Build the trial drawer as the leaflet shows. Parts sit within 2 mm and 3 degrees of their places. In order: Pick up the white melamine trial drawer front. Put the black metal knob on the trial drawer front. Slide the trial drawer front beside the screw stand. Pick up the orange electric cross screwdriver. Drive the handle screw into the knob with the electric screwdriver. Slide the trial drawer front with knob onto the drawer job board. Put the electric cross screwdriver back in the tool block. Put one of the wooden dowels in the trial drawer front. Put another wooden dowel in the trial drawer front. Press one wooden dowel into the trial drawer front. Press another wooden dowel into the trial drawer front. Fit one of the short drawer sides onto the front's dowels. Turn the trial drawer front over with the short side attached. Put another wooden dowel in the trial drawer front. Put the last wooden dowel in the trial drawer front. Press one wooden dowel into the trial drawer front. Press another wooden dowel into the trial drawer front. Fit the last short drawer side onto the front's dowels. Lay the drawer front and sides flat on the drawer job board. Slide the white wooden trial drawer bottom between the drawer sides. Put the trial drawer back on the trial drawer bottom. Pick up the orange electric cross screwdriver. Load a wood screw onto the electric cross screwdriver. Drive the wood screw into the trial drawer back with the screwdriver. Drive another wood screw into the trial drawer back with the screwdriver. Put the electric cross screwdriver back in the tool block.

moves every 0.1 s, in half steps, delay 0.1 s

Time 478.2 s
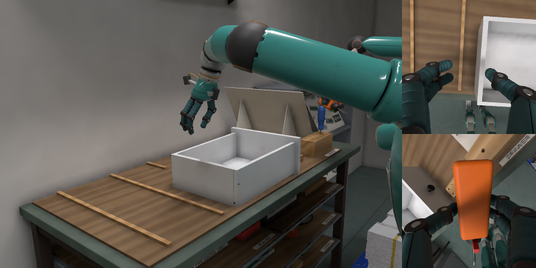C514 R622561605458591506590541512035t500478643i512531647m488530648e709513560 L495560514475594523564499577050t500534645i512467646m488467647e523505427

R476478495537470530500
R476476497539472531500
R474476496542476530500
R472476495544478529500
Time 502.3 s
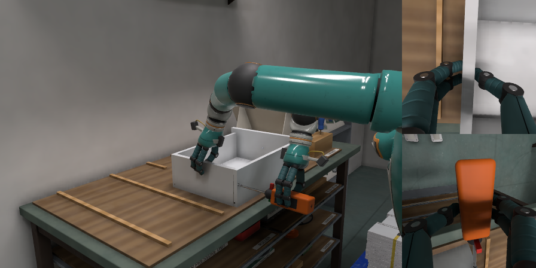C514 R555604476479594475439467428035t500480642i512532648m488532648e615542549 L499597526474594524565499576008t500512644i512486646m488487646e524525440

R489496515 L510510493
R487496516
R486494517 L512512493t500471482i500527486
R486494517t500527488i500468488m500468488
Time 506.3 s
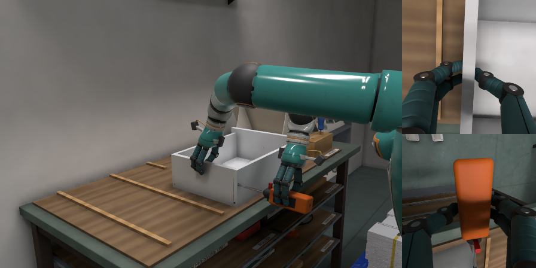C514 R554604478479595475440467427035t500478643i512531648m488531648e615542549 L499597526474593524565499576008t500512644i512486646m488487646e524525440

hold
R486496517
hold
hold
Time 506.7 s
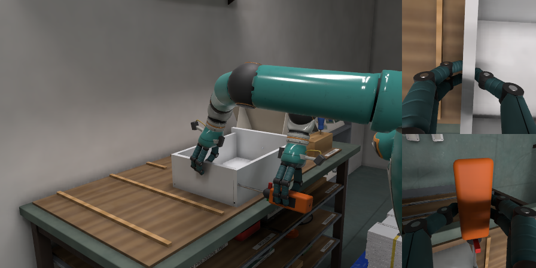C514 R554604478479595475440467427035t500478643i512531648m488531648e615542549 L499597526474593524565499576008t500512644i512486646m488487646e524525440

R484494518
hold
hold
hold
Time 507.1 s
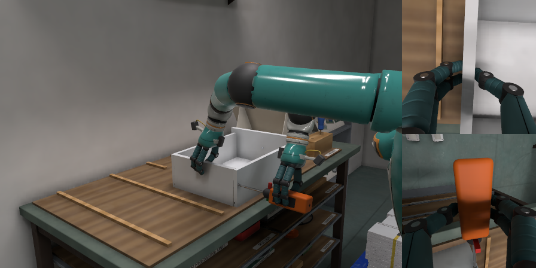C514 R554604478480595475440468427035t500478643i512531648m488531648e615542549 L499597526473593524565499576008t500512644i512486646m488487646e524525440

hold
hold
hold
R484496518
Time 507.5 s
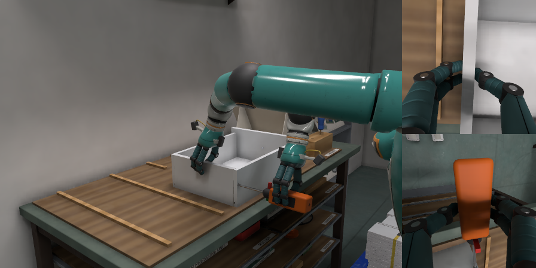C514 R554604478480595475439468427035t500478643i512531648m488531648e615542549 L499597526473593524565499576008t500512644i512486646m488487646e524525440

hold
hold
hold
hold
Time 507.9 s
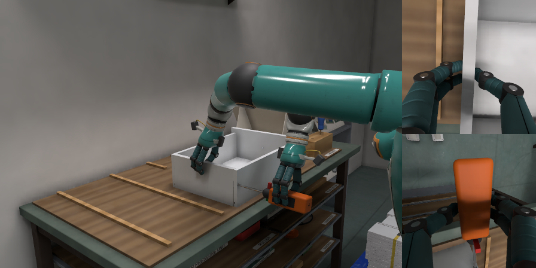C514 R554604478480595475439468427035t500478643i512531648m488531648e615542549 L499597526473593524565499576008t500512644i512486646m488487646e524525440

hold
R484494518
hold
hold
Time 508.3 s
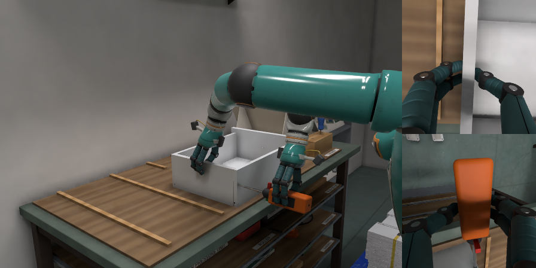C514 R554604478480595475439468427035t500478643i512531648m488531648e615542549 L499597526473593524565499576008t500512644i512486646m488487646e524525440

hold
hold
R484494518
hold
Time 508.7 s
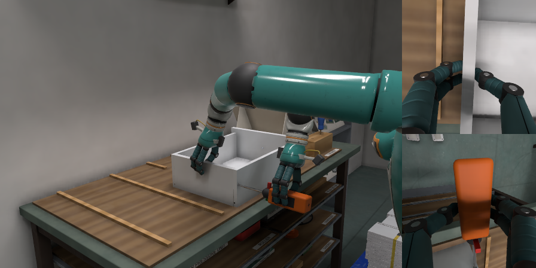C514 R553604478480595475439468427035t500478643i512531648m488531648e615542549 L499597526473593524565499576008t500512644i512486646m488487646e524525440

hold
R484496518
hold
hold
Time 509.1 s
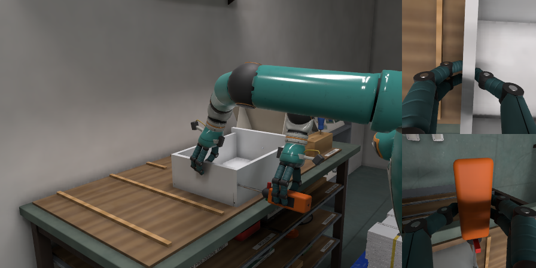C514 R553604479480595475439468427035t500478643i512531648m488531648e615542549 L499597526473593524565499576008t500512644i512486646m488487646e524525440

R484494518
hold
hold
hold
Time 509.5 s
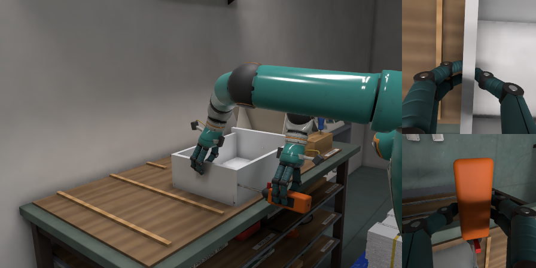C514 R553604479480595475439468427035t500478643i512531648m488531648e615542549 L499597526473593524565499576008t500512644i512486646m488487646e524525440

hold
hold
hold
R482494519 L513512490
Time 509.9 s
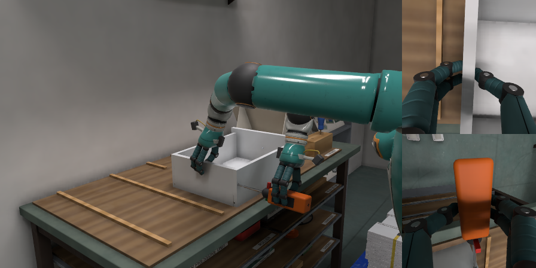C514 R553604479480595475439468427035t500478643i512531648m488531648e615542549 L499597526473593524566499576008t500512644i512486646m488487646e524525440

R481494521
hold
R479494522 L515512489
hold
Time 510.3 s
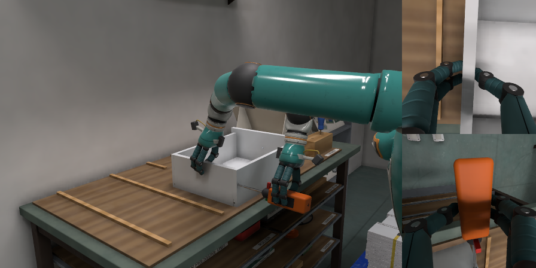C514 R553604479480595475439468427035t500478643i512531648m488531648e615542549 L499597526473593525566499576008t500512644i512486646m488487646e524525440

hold
hold
hold
R484494518 L512510493
R488494514 L510510493
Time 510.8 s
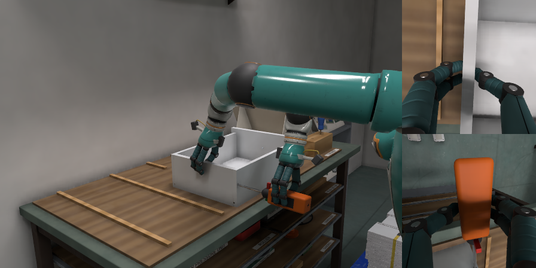C514 R553604479481595475439468427035t500478643i512531648m488531648e615542549 L499597526473593525566499576008t500512644i512486646m488487646e524525440

R493494509 L507508495
R498496505 L506506498
R501496502 L504504498
R506498498 L502502499
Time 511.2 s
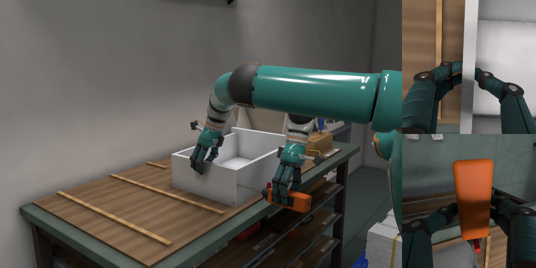C514 R553604479478595476439467428035t500478643i512530647m488530648e615542549 L499597526474594524566499575008t500512644i512486646m488487646e524525440

R508498494
R512500488t500530485i500471490
R514498487
R512498488t500531485i500472490m500472490
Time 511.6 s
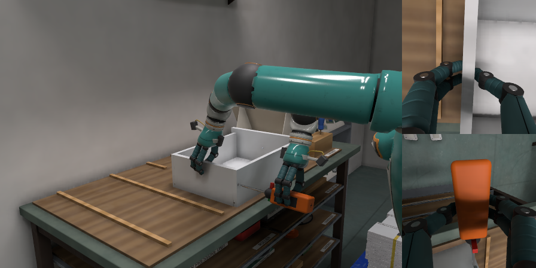C514 R555604477478594475439467428035t500477644i512529647m488529647e615543549 L499597526474594523566499575008t500512644i512486646m488487646e524525441

R506498493
hold
hold
hold
R504460498e499470503 Lt500484492i500514495m500514495
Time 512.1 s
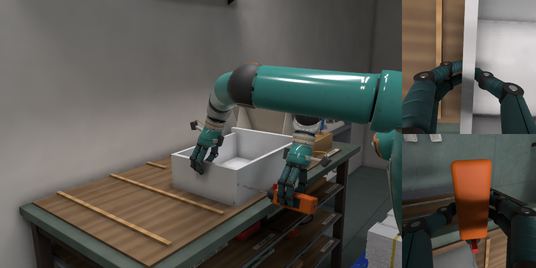C514 R556604476477594475439466428035t500477644i512529647m488529647e615543549 L499597526474594523566499575008t500512644i512486646m488487646e524525441

R505422496e497448503 Lt500501500i500501500m500501500
R505408496e499444503 Lt500502500i500499500m500499500
R506412499e502450504 Lt500502500i500497500m500497500
R504410515495508504500e519454518 Lt500503500i500496500m500496500
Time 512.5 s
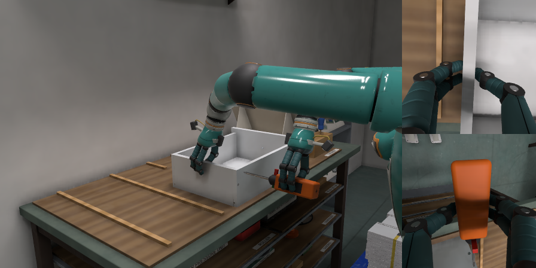C514 R557591475477594475439466428035t500477644i512529647m488529647e615534550 L499596526474594523566499575012t500514645i512485647m488485647e524525441

R504408535488516507500e541462535 L500496500t500508500i500492500m500492500
R504410559481526512500e567472550 L498460501t500513501i500488500m500488500
R500414576477532518500e588482558 L498426501i500490500m500490500
R501420582474536520500e598492556 L500414500t500508500i500494500
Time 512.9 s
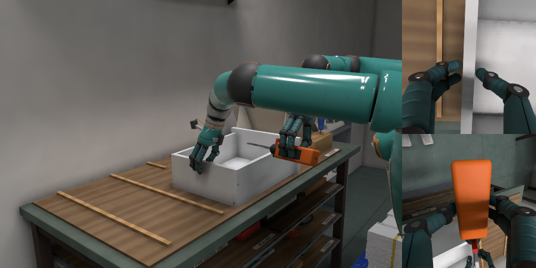C514 R558571482469590471433457439035t500477644i512529647m488529647e624526557 L499594526475594523566499575026t500521645i512478647m488478647e524523440

R501420584472538521500e599494549 L499418494
R501420584469538520500e598496541 L492422477
R503422584469538520500e597498533 L488428457
R507424588469540520500e600498525 L483440435
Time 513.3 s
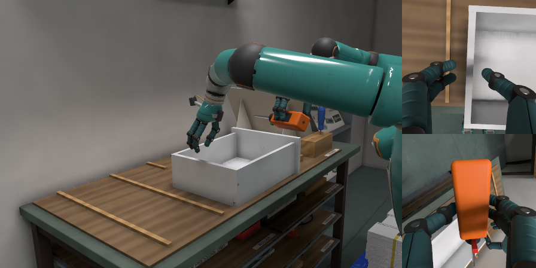C514 R558553501446577465428437471035t500477644i512529647m488529647e645524568 L498576524475594523566499575040t500529645i512472647m488472647e524514436

R514432590467540519500t500532484i500472491e603498517 L481456421
R524444596468540518500 L479464415
R533454601470540515500 L477466416
R539464601469540513500 L478466418e494478420
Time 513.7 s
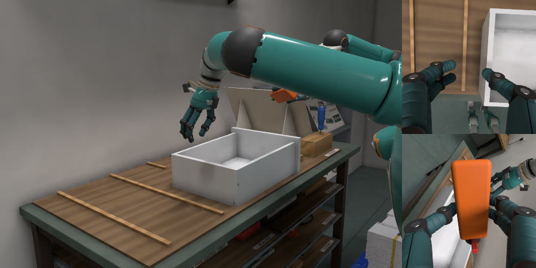C514 R560537521426559468436424509035t500477644i512529647m488529647e668524572 L494564508474594524566499575040t500529645i512472647m488472647e520507420

R544470603471542513500 L479464415e498478420
R546474602473542514500 L478464414e501484421
R546478602473540514500 L481470419e502492429
R546476602471540514500 L488480453e505490456
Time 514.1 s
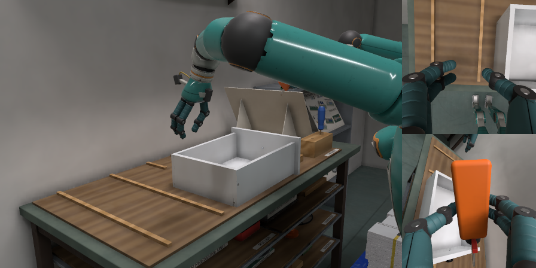C514 R570530544412544482452424545035t500477644i512529647m488529647e693521569 L489557489474594524566499575040t500529645i512472647m488472647e519503402

R546476602472540516500 L496494486e502498488
R549482603472540516500 Le499502503
R550488602472540516500
R554502601470540517500
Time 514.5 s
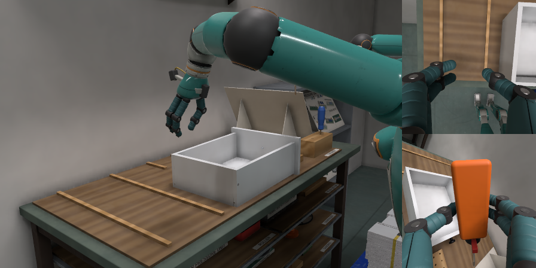C514 R580525567405532501478433571035t500477644i512529647m488529647e710512560 L488554483475594524566499575040t500529645i512472647m488472647e520502396

R555516598470540517500
R556524596472538516500
R556528591473536518500e509466475
R556532589473536523500e498466481
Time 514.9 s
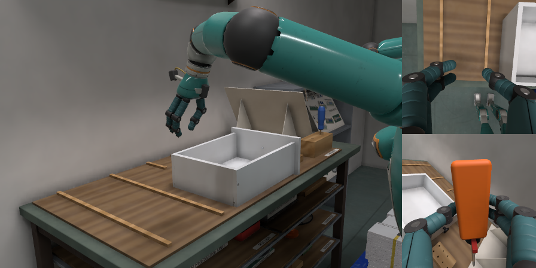C514 R591528590405522523510451586035t500477644i512529647m488529647e717504552 L488554483475594524566499575040t500529645i512472647m488472647e520502396

R555536587473536524500e495484493 L499500498
R557534593475538528500
R556534591477538532500
R555536587477536534500
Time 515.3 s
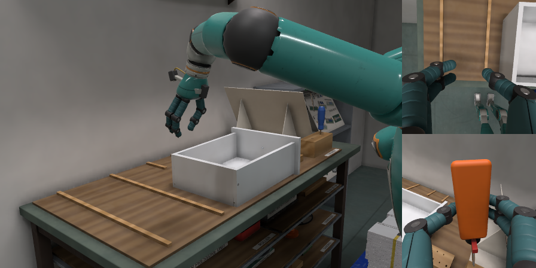C514 R604535610411511545541474587035t500477644i512529647m488529647e716501550 L488554483475594524566499575040t500529645i512472647m488472647e520502396

R550538581481532532500
R536542559486524523500
R520550533493514514500
R507552512499506507500
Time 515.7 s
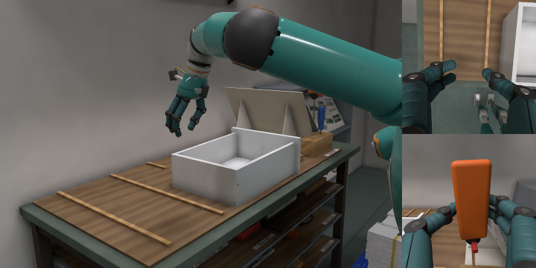C514 R614544628423501563563498577035t500477644i512529647m488529647e715509555 L488554483475594524566499575040t500529645i512472647m488472647e520502396

R503552503
R500550500t500532483i500473491m500472491
R499548498
R499534498
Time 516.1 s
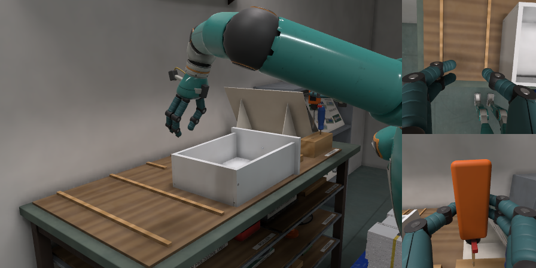C514 R616556630424499565565501576035t500477644i512529647m488529647e715518558 L488554483475594524566499575040t500529645i512472647m488472647e520502396

hold
hold
hold
hold
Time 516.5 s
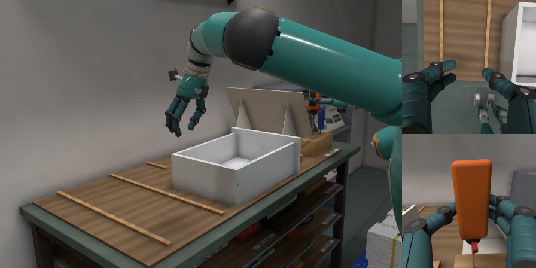C514 R616560630424499565565501576035t500477644i512530647m488529647e714521559 L488554483475594524566499575040t500529645i512472647m488472647e520502396

hold
hold
L499502498
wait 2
L500500500
hold
E496499
E477495
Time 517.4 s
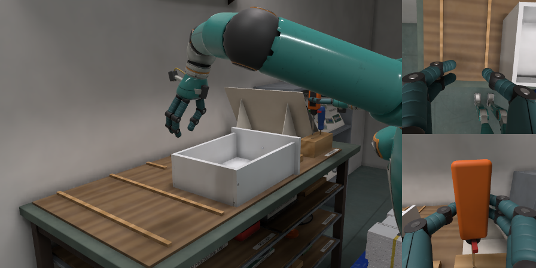C514 R616560630424499565565501576035t500477644i512530647m488529647e714521559 L488554483475594524566499575040t500529645i512472647m488472647e520502396

E446488
E412481
E384475
E366472
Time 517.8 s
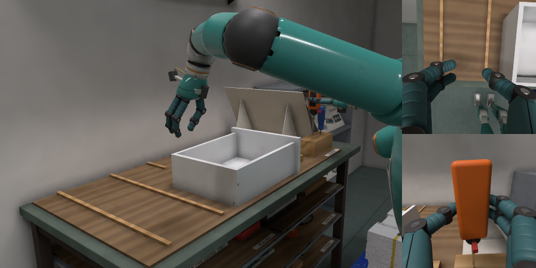C514 R615560630424499565565501576035t500477644i512530647m488529647e714521559 L487554483475594524566499575040t500529645i512472647m488472647e520502396

E361471
E370473
E392477
E424484
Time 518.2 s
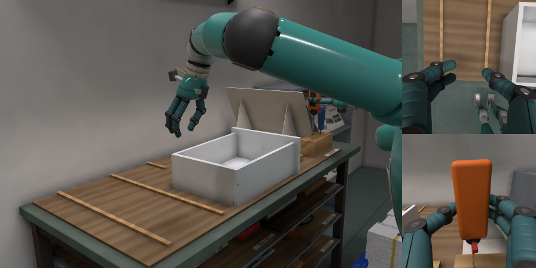C514 R616560630424499565565501576035t500477644i512530647m488529647e714521559 L488554483475594524566499575040t500529645i512472647m488472647e520502396

hold
hold
hold
hold
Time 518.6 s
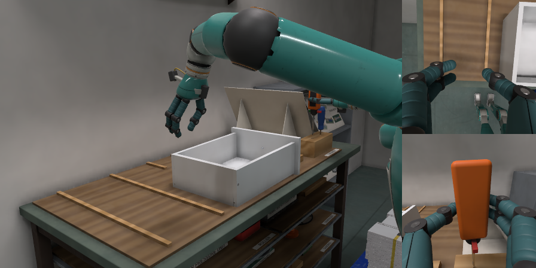C514 R616560630424499565565501576035t500477644i512530647m488529647e714521559 L488554483475594524566499575040t500529645i512472647m488472647e520502396

hold
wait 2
R499510504498500500500t500533482i500473492
R499522508
R501530506498500498500
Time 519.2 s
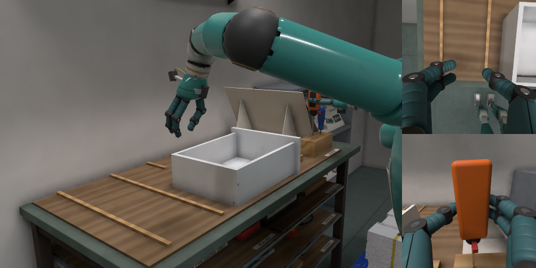C514 R615562630424499565565501576035t500478643i512530647m488530647e714521559 L488554483475594524566499575040t500529645i512472647m488472647e520502396

R501530504
R500538500
R500546498
R500550498
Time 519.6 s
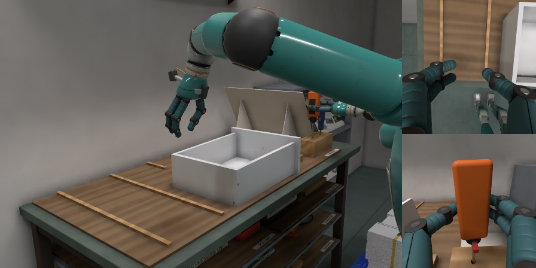C514 R615570631424500565565501576035t500478643i512530647m488530647e713527561 L487554483475594524566499575040t500529645i512472647m488472647e520502396

R500548500
R500536500
R502520500
R502506500
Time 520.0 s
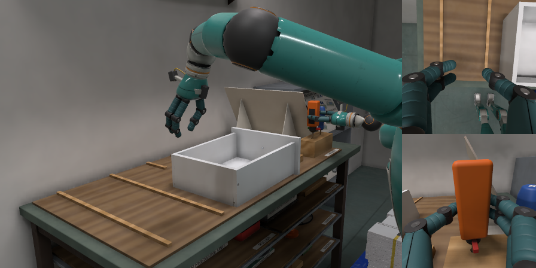C514 R615579631424500565565501576035t500478643i512530647m488530647e712535562 L487554483475594523566499575040t500529645i512472647m488472647e520502396

hold
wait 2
R500500500
R500502500t500525488i500478494m500478494
Rt500509497i500492499m500492499
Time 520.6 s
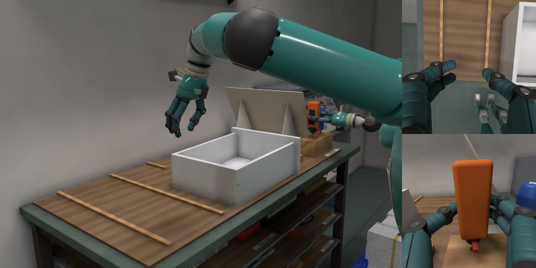C514 R615580631424500565565502576035t500478643i512530647m488530647e712536562 L487554483475594524566499575040t500529645i512472647m488472647e520502396

Rt500499500i500501500m500501500
Rt500498500i500502500m500502500
R500500500t500497500i500503500m500503500
Rt500497500i500504500m500504500
Rt500490501i500506499m500506499
Rt500490501i500503499m500503499
